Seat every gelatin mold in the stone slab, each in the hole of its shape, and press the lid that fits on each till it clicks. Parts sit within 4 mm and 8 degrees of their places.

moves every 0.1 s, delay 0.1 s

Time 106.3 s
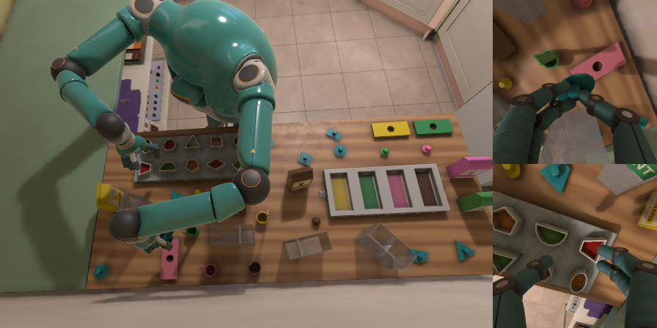C569 R395717340502600498407501464059t500462646i512537647m488537647e346670397 L418711278500600499445499416005t500513645i512487647m488495645e490660298

R463489496500520500500 L483494554
R461491496500520500500 L483495554501498500500
R461493495500519500500 L482496554
R461495495500519500500 L482497554500498500500
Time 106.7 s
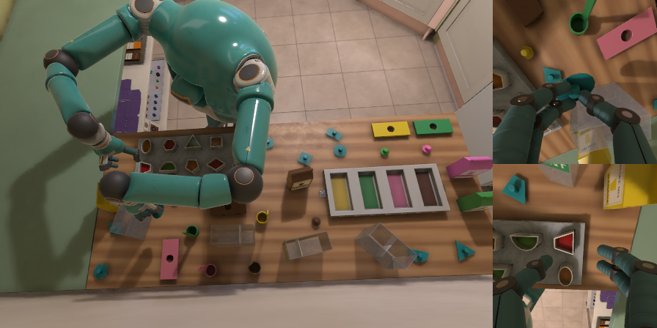C569 R379713338501600498400501492059t500462646i512537647m488537647e342667402 L410708301500600499448500415005t500513645i512487647m488495645e486658299

R462497495500520501500 L481499554500497500500
R462499496500520501500 L480501553501497500500
R462499496500519500500 L479504553501498500500
R462500495500519500500 L479507552501498501500
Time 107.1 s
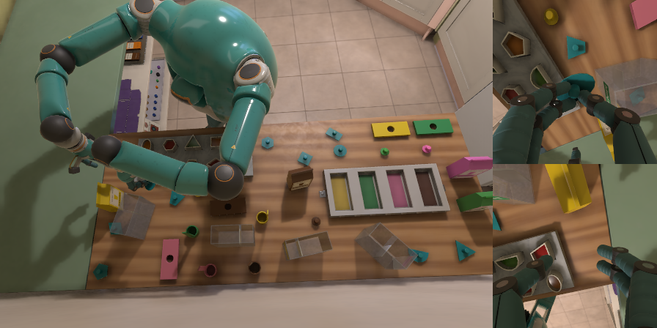C569 R361711335500600498403501525059t500462646i512537647m488537647e338665407 L400709326501600499451500413005t500513645i512487647m488495645e470657302

R463500495500519500500 L479509552e465500514
R464501495500518501500 L480511552500499500500
R468501496500516501500 L480512551500499500500
R474501497500514500500 L481514548
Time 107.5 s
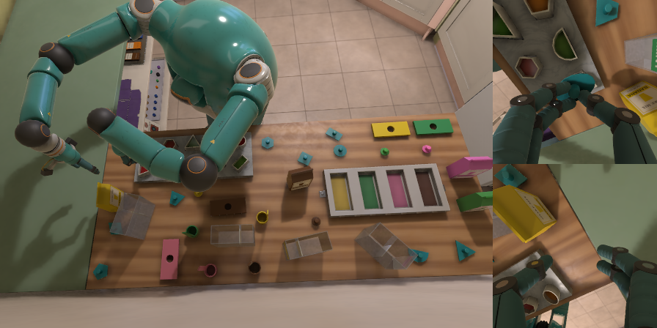C569 R345712333499600498413500550059t500462646i512537647m488537647e338665407 L391713349501600499453500412005t500513645i512487647m488495645e454658308

R482500498499510500500 L484515540501499500500
R488500498499506501500 L488516532
R494500499500503501500 L492515520500499501500
L496513511
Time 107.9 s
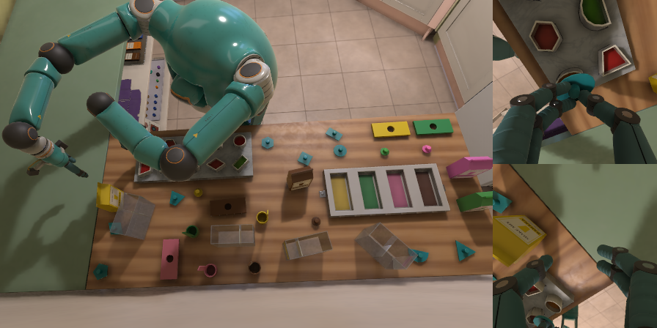C569 R339712332499600498419500559059t500462646i512537647m488537647e338665407 L385719362501600500454500411005t500513645i512487647m488495645e445661314

L499508504
hold
hold
hold
L500504501501501498500
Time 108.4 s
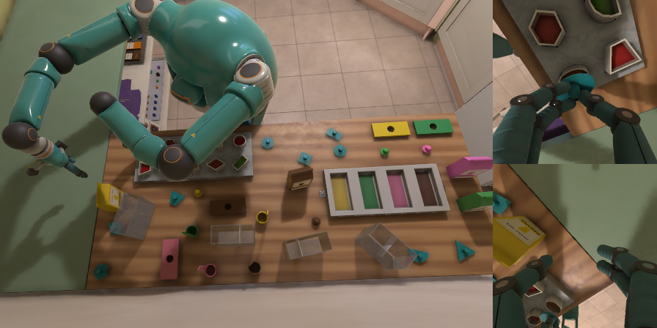C569 R340712332499600498419500559059t500462646i512537647m488537647e338664407 L384722364500600499454499411005t500513645i512487647m488495645e442662316

L501508501502501497500
L501511501
L500512500501500499500
L500511500
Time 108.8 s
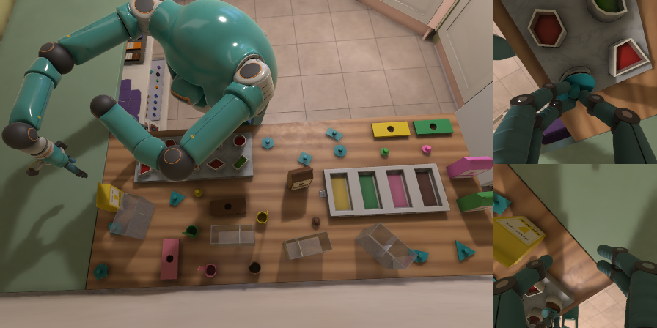C569 R340712332499600498419500559059t500462646i512537647m488537647e338664407 L385725364503600501453502412005t500513645i512487647m488495645e442664316

L500510500
L500508500
L500507500
L500508500
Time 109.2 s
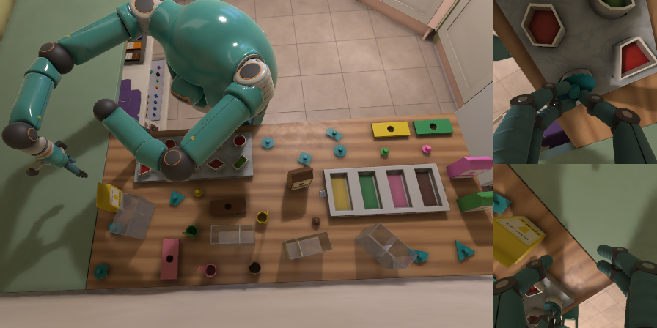C569 R340712332499600498419500559059t500462646i512537647m488537647e338664407 L385729364503600502453503412005t500513645i512487647m488495645e442667316

L500509500
L501510500
L501512501
L501512500t500497499
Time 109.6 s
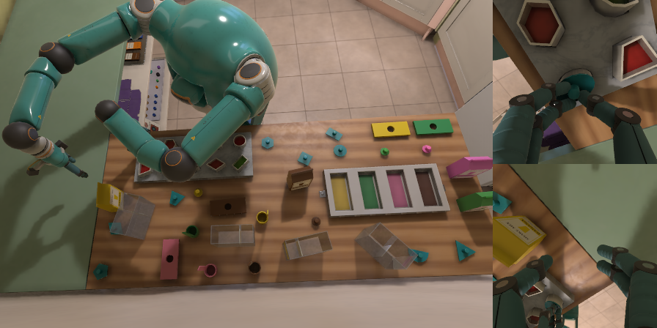C569 R340712332499600498419500559059t500462646i512537647m488537647e338664407 L384731364502600501453502412004t500512644i512487646m488495645e442668316

Lt500496500
Lt500496500m500501500
hold
Rt500505500i500496500m500496500 L502510501i500505500
Rt500508500i500493500m500493500 L502506501t500499500i500502500
Rt500504499i500497500m500497500 L502501501t500501500i500499500m500498500
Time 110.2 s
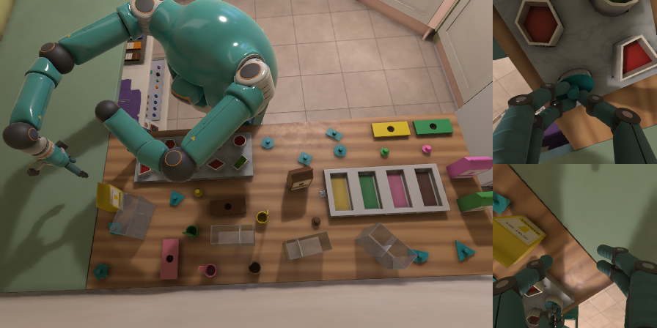C569 R340712332499600498419500559058t500462646i512537647m488537647e338665407 L384731364502600501453502412004t500511644i512486646m488495645e442668316

Rt500503500i500497500m500497500 L501499501t500503500i500498500m500497500
Rt500505500i500495500m500495500 L501498500t500504500i500496500m500495500
Rt500505500 L500497500t500505500i500495500m500495500
R501500500i500495500m500495500 Lt500513501i500488500m500482501
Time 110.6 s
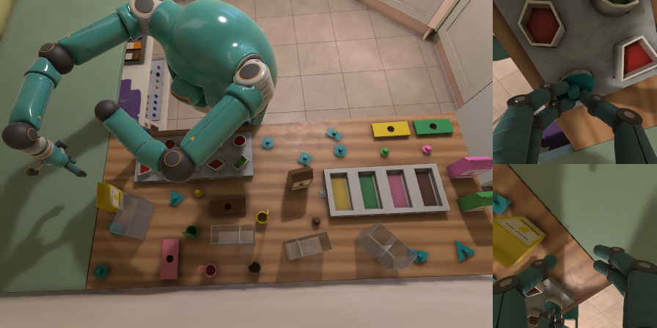C569 R340712332499600498419500559046t500468646i512532647m488532647e338664407 L385731364503600502453503412008t500514644i512484646m488493645e442668316

R504501500500498500500t500504499i500497499 L500499500i500491500m500483501
R510501501500496500500t500501500i500498500 L500499500m500486501
R518500502500493500500 L500495500t500504500
R524500503500490500500 L500489500m500497500
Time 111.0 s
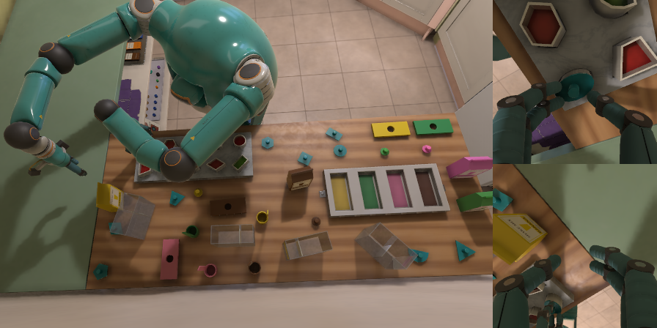C569 R342712332499600498417500556037t500473645i512527646m488527647e338664407 L385730364503600502453503412033t500526645i512474646m488477646e442668316

R527501503500488500500 L501482499500501500500t500501500
R527501503500488499500 L503476497500503500500
R523501502500490499500 L508475493500508500500
R516501502500494500500 L512477489500512500500
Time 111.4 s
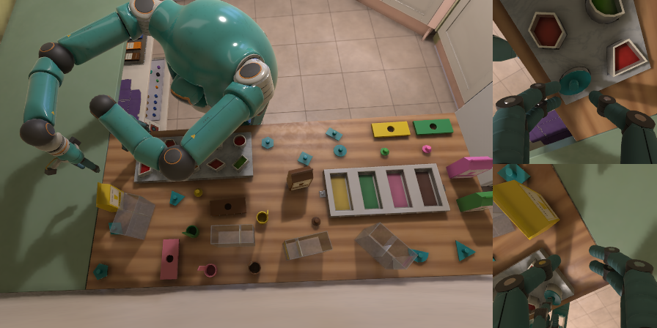C569 R353712334499600497409500542037t500472646i512527647m488527647e338665407 L385722363503600501452503413037t500527645i512474646m488474646e443663315

R508501501500497500500 L516480485500515500500
L519483483500517500500
L522487481500518499500
L524490479500518499500
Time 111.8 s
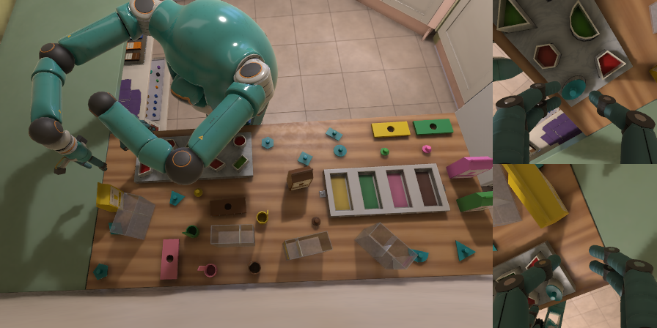C569 R357712334499600497407501537037t500472646i512527647m488527647e338665407 L392713358503600501434502425037t500527645i512474646m488474646e450659311

L526493478500518500500
R500500500 L527495477500518500500
L526497477500518500500
L525499478500518499500
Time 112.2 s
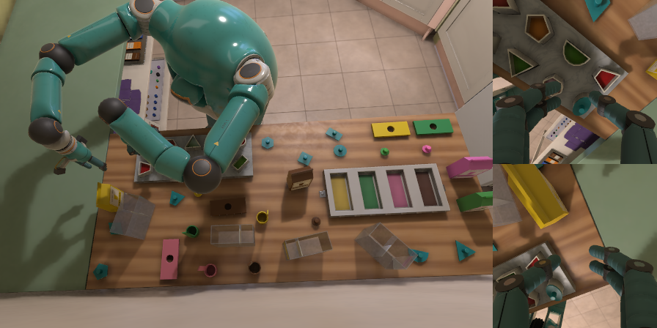C569 R357712334500600497407501537037t500472646i512527647m488527647e338665407 L403710349503600500416502445037t500527645i512474646m488474646e462658304

L524501479500517499500
L523501480500516500500
L520501483500514500500
L516501486500511499500
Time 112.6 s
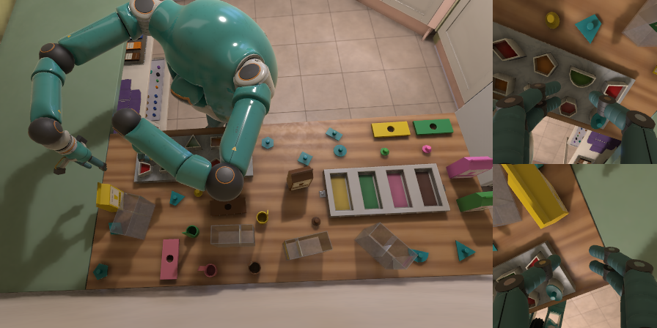C569 R357712334500600497407501537037t500472646i512527647m488527647e338665407 L414710340503600499405502468037t500527645i512474646m488474646e476659300

L511502490500508499500
L507501494500506500500
L504500497
hold
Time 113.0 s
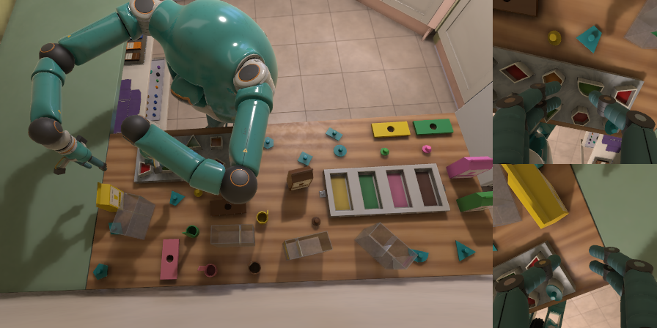C569 R357712334500600497407501537037t500472646i512527647m488527647e338665407 L419710335503600499402503481037t500527645i512474646m488474646e483660299

hold
hold
B499501501
B496503502
B493507503
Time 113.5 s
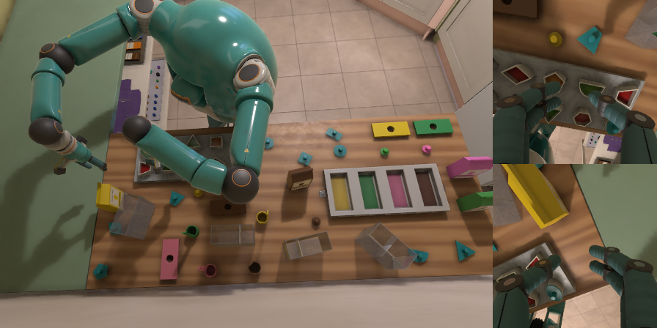C569 R357712334500600497407501537037t500472646i512527647m488527647e338665407 L420710335503600499402503482037t500527645i512474646m488474646e483660299

B489511504
B485515506
B482518507
L501500500 B479522508
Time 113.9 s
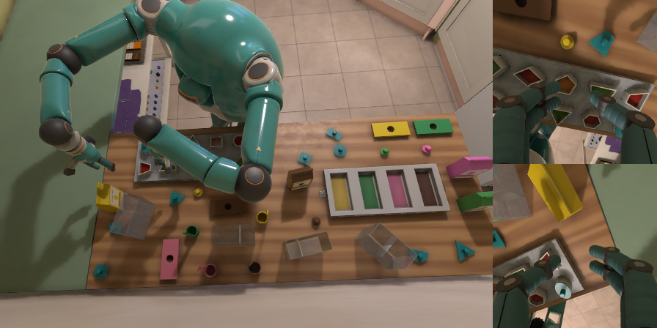C569 R366712333500600497406501535037t500472646i512527647m488527647e344665406 L429710335503600499402503480037t500527645i512474646m488474646e491659300

B475525510
B472527511
B470529512
B468532513
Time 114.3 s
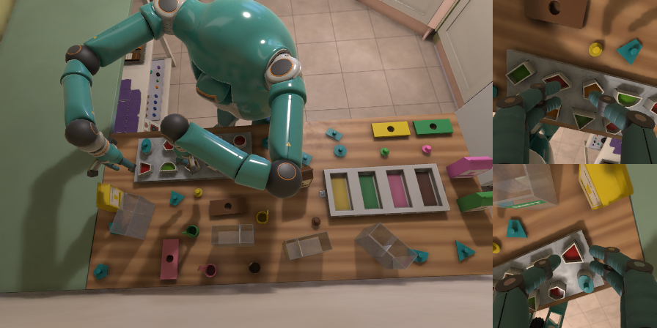C569 R384712332500600497405501532037t500472646i512527647m488527647e360665404 L447710336503600499403503477037t500527645i512474646m488474646e509660302

B466534514
B464536515
B462537515
B461538516
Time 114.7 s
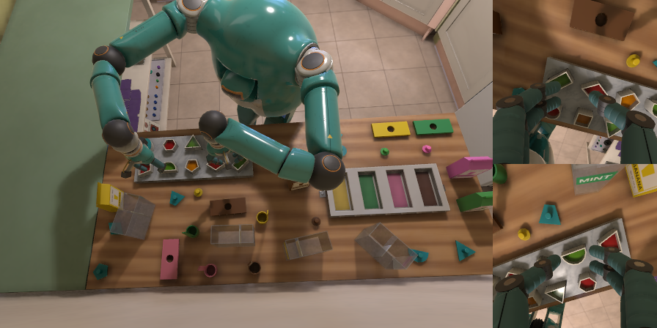C569 R409712331500600497404501528037t500472646i512527647m488527647e381665402 L472710337503600499404503473037t500527645i512474646m488474646e535660306

B461538516
B461538516
B461538516
B461538516
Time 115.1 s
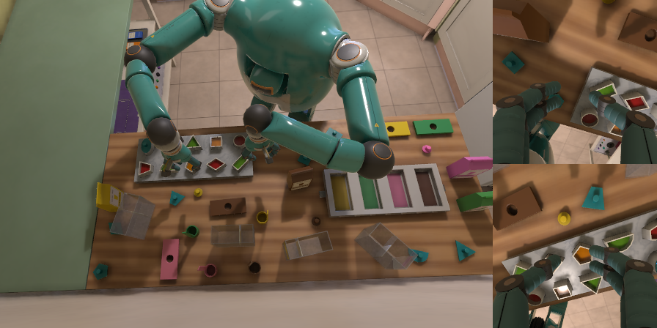C569 R438712331500600497403501524037t500472646i512527647m488527647e406665401 L500710340503600499405503468037t500527645i512474646m488474646e564660312

B462537515
B464536514
B465534514
B467532513
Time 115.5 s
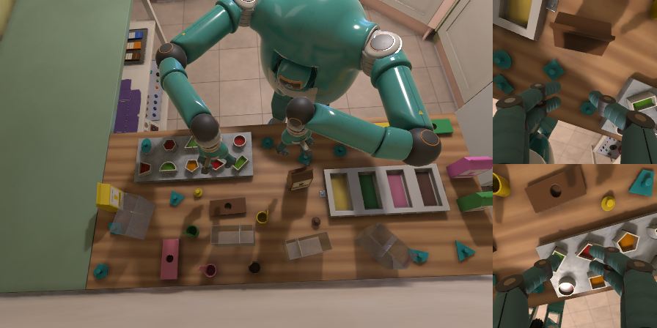C569 R465712333500600497402501519037t500472646i512527647m488527647e430665401 L526710345503600499407503464037t500527645i512474646m488474646e592660320

B470530512
B472528511
B475525510
B478521509
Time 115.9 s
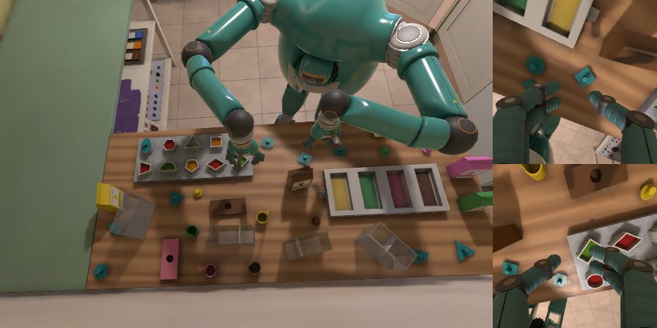C569 R486712335500600497401501516037t500472646i512527647m488527647e450665402 L547710349503600499408503461037t500527645i512474646m488474646e615660327

B482518508
B485515506
B489511505
B492507503
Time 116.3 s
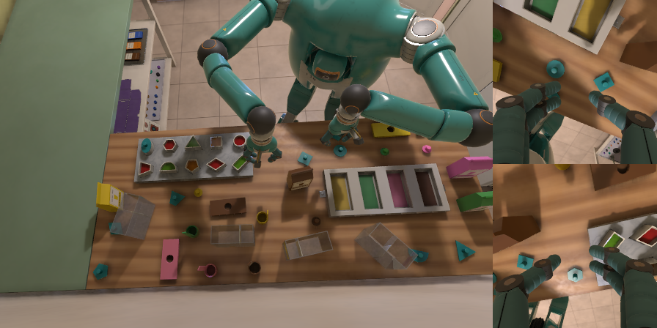C569 R498712337500600497401500514037t500472646i512527647m488527647e462665403 L559710352503600500409503459037t500527645i512474646m488474646e628660332

B496504502
hold
hold
hold
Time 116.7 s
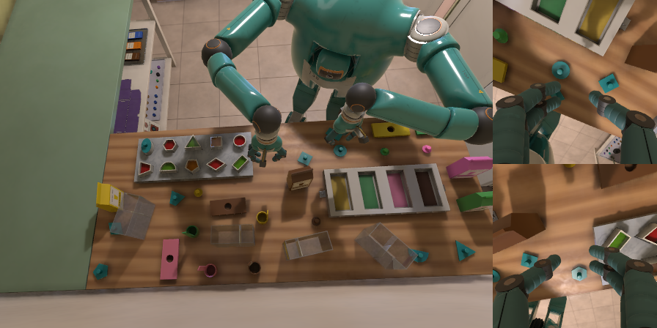C569 R501712337500600497401501513037t500472646i512527647m488527647e465665403 L562710353503600500409503458037t500527645i512474646m488474646e632660333

hold
hold
R504500502 L504500496
R509501505500499500500 L508501491
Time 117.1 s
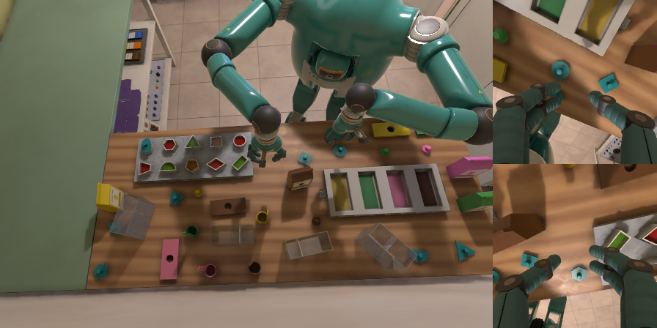C569 R501712337500600497401501513037t500472646i512527647m488527647e465665403 L562710353503600500409503459037t500527645i512474646m488474646e632660333

R517501509 L514501485
R524501513501498500500 L519500480500499500500
R532502517501498500500 L526501472
R538503520501498500500 L532502467500499500500
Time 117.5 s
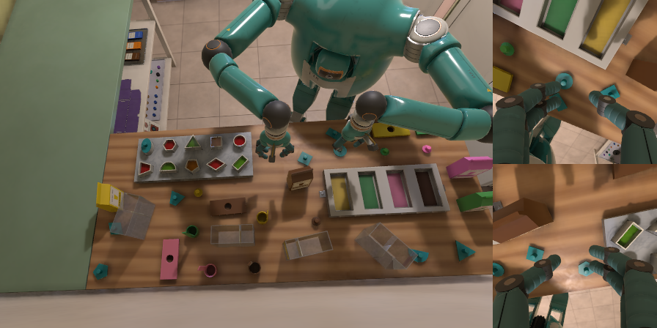C569 R509712342500600498401500511037t500472646i512527647m488527647e465666403 L568710345503600500409503458037t500527645i512474646m488474646e639660334

R542504522501497500500 L535502463
R544504523501497500500 L537501461500499501500
R546503524501498500500 L537502461500498501500
R546503524501498500500 L537502460
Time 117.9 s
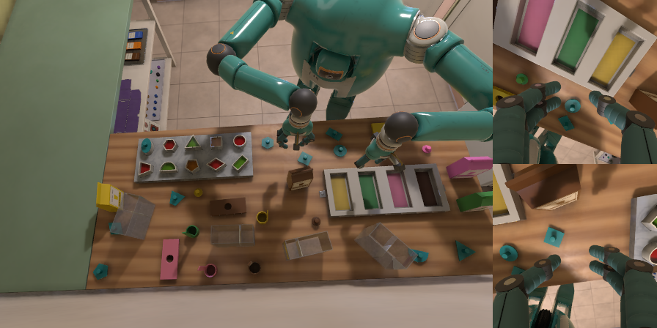C569 R527714352500600498400500507037t500472646i512527647m488527647e469667400 L584711330502600500410502456037t500527645i512474646m488474646e655660339

R546505524 L536501459499498500500
R545508524500498499500 L535501459
R545512524 L534502459500499500500e514496509
R544515523501499500500 L535503460500499500500
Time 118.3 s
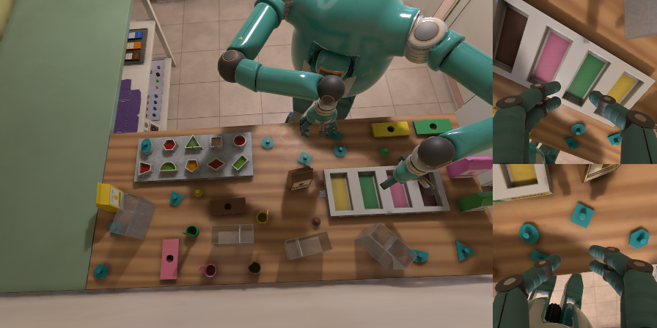C569 R546716363500600498400500505037t500472646i512527647m488527647e477668394 L600712312501600500411501454037t500527645i512474646m488474646e666659345

R541518521501499500500 L538504461
R537521519 L540507464500499500500
R529522515 L540508465
R521521510 L540508466
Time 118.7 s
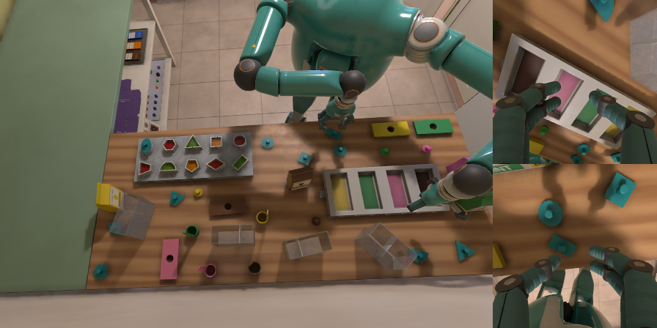C569 R563724373500600499400500504037t500472646i512527647m488527647e489672389 L617714296500600501412501453037t500527645i512474646m488474646e670659348

R512518506500499500500 L541510467
R505514503 L541511468499499500500
R501508501 L541512468
L540512469
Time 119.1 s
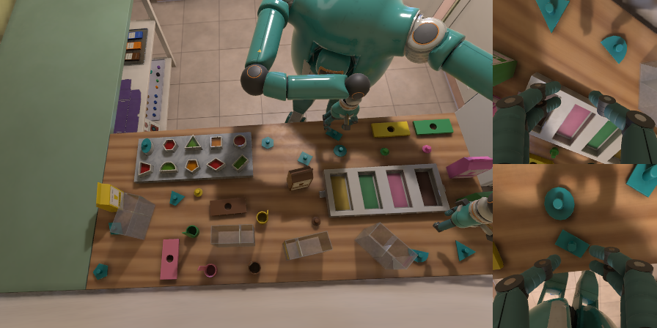C569 R567732375500600499400500503037t500472646i512527647m488527647e494676388 L635718282500600500412500452037t500527645i512474646m488474646e671661348

R500500500 L539514470
L537516472
L532516476
L525515482500499500500
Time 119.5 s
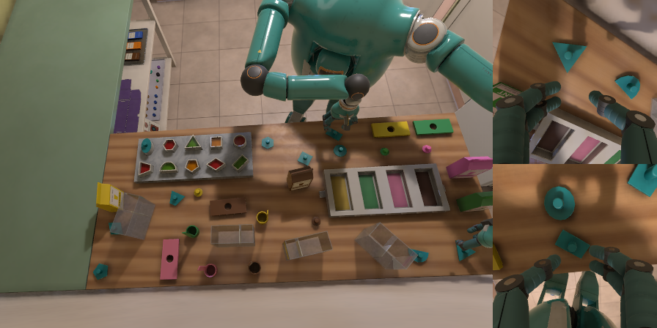C569 R568732375500600499400500503037t500472646i512527647m488527647e494676388 L651725270500600500412500452037t500527645i512474646m488474646e666666345

L516513488
L509512493
L504507497
hold
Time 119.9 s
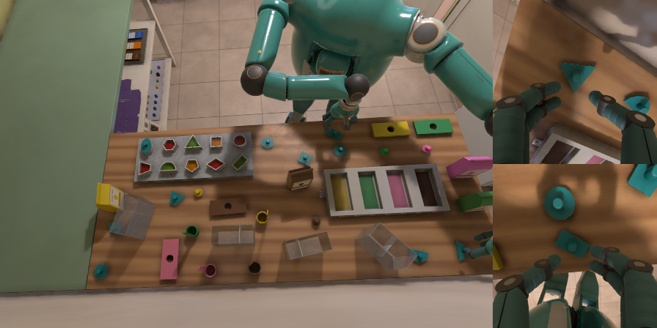C569 R567732375500600499400500503037t500472646i512527647m488527647e494676388 L657730266500600501413500451037t500527645i512474646m488474646e659670341

hold
L500500500
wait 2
L499500499
R500500499
